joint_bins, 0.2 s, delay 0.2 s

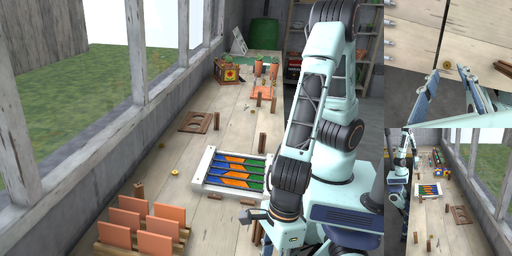R joints -52 23 17 124 -12 35 48, 185 357 90, 1 0 -100, 49 -87 1, 49. Torso joints 384. Base. Camera 246 888 708, 23 -87 -43, -96 -26 1

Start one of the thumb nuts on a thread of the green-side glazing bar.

127 130 127 128 127 126 129 91 128 128 128 128
